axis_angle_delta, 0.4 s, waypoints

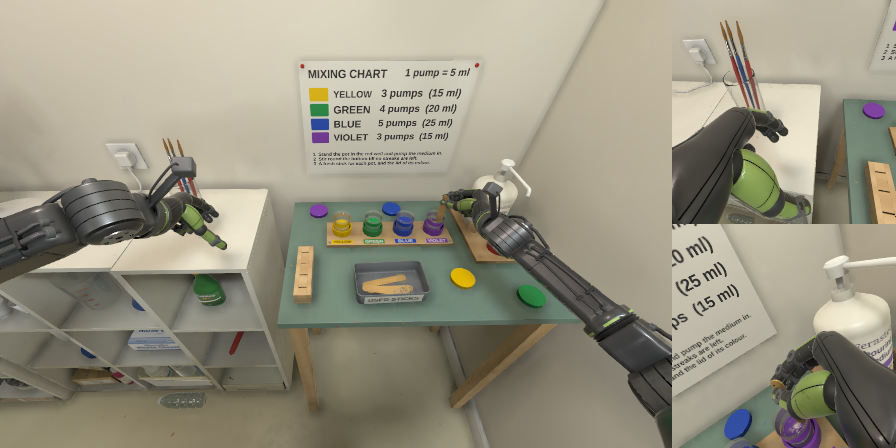R 687 -300 121, 66 59 -46, 70 -71 10, 0, tips 14 40 124, 23 53 124, 6 51 125, -10 43 56, -22 42 51. L 499 245 195, 23 -40 -89, -86 -51 0, 80, tips 15 1 124, 24 -94 125, 6 -94 125, -10 -40 66, -21 -39 60. Base. Head 0 43. Camera 105 -1 577, 73 0 -68, 0 -100 0

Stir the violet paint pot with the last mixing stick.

right position: -0.6 2.0 0.0; rotation: -0.27 0.85 0.44 0.1; thumb: 0.0 1.2 -0.5; index: -0.1 -0.5 -0.2; middle: -0.1 -0.7 -0.4; ring: 0.0 0.0 -0.1; little: 0.0 0.0 0.0
left position: 0.0 0.1 -0.1; rotation: -0.99 0.13 0.00 0.1; gripper: 8.0; thumb: 0.0 0.0 0.0; index: 0.0 0.0 0.0; middle: 0.0 0.0 0.0; ring: 0.0 0.0 0.0; little: 0.0 0.0 -0.1
base: 0.0 0.0 0.0
